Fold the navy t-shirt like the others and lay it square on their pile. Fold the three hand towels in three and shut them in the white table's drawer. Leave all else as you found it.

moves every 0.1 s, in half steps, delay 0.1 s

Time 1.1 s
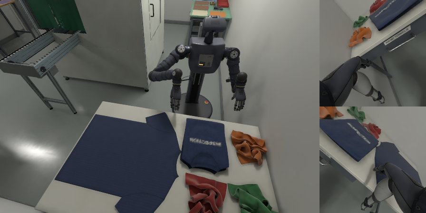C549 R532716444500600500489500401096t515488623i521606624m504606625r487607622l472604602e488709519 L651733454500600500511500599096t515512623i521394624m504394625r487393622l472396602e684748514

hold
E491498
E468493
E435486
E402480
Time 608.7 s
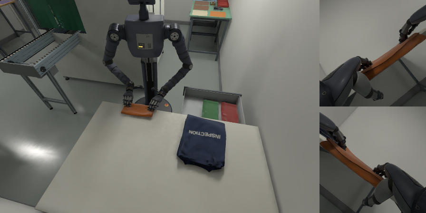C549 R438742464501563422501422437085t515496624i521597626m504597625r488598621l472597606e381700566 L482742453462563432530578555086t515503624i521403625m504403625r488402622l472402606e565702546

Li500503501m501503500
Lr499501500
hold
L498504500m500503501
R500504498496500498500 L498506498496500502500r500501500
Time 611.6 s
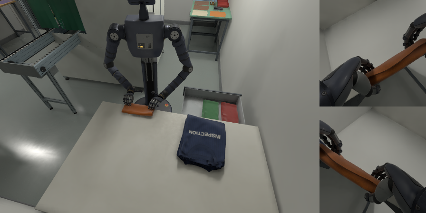C549 R438739463501539408500408461050t515512624i521577625m504578625r488579622l473582609e384703560 L480739452455539420520592534047t515484624i521423625m504421625r488421621l473418611e564702536

R500494502t500505500i500495500m500495500r500495500l500495500 L500494502t500496500i500505500m500505500r500505500
R502494502t500505500i500495500m500495500r500495500l500495500 L500494502t500496500i500505500m500505500r500505500
R502494502t500505500i500495500m500495500r500495500l500495500 L500494502i500505500m500505500r500505500
R500494502t500505500i500495500m500495500r500495500l500495500 L500494502t499497500i500505500m500505500r500505500
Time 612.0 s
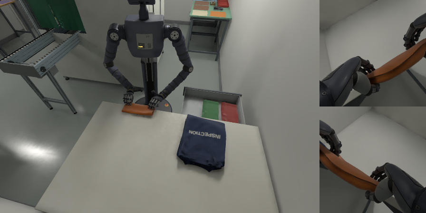C549 R438738463501539408500408461039t515517624i521571625m504572625r488573622l472575609e383702560 L480738452455539420520592534037t516480624i521428625m504427625r488427622l472410609e565702537

R500494502t500505500i500495500m500495500r500494500l500495500 L500494502t499497500i500505500m500505500r500505500
R500492502t500505500i500495500m500495500r500494500l500495500 L500494502t500497500i500505500m500505500r500505500
R500492502t500505500i500494500m500495500r500494500l500495500 L500494502t500496500i500505500m500506500r500505500
R500494502t500505500i500494500m500495500r500494500l500495500 L500494502t500496500i500506500m500506500r500505500
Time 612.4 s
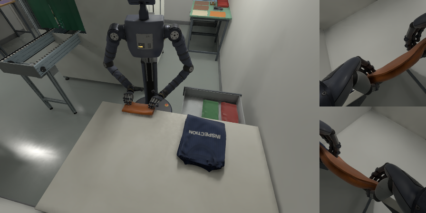C549 R438736463501539408500408461028t515523625i521566626m504566625r488566622l472569609e383702561 L480737453455539420520592534028t515476624i521434626m504433626r488433622l472410609e565702537

R502496502t500506500i500494500m500495500r500494500l500495500 L500494502t500496500i500506500m500506500r500505500
R502494502t500506500i500493500m500494500r500494500l500495500 L500494502t500496500i500506500m500506500r500505500
Rt500506500i500493500m500494500r500494499l500495500 L500494502t500496500i500507499m500506499r500505500
Rt500507499i500492499m500494499r500493499l500495500 Lt500496500i500507499m500507499r500506500
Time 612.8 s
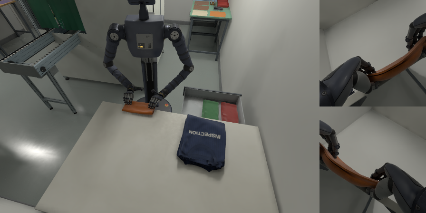C549 R439735464501539408500408461017t515528625i521560626m504560626r487559622l472562609e382702562 L480735453455539420520592534017t515472624i521440626m504440626r488439622l472410609e566702538

R500500500t500508499i500491498m500494499r500494499l500495500 Lt500496500i500507500m500507499r500506500
Rt499504499i500491498m500494499r500494500l500494500 Lt500495500i499506500r500506499
R500500500i500496499m500494500r500494500l500494500 Lt500494499i499508498m500507499r500506499
Rm500493499r500493499l500494500 Lt500497499i499508497m500508498r500506499
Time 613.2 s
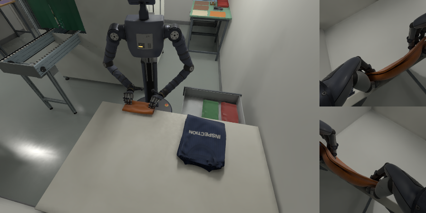C549 R439735464501539408500408461012t516528626i522555627m504555626r487553622l472556609e382702562 L480735453455539420520592534011t515471625i522445627m504444627r488445622l472410609e566702538

Rm500493499l501495500 Lt500496499i500506498m500503498r500507500
Rt500512497i499493498m500497498 Lt501484496i499511497m500505497
Rt501526492i498486495m501494496r502495498 Lt503471490i498517493m501508495r500504499l501501500
Rt503537485i498480491m501490494r502493497 Lt504462484i497522490m501512494r501507496
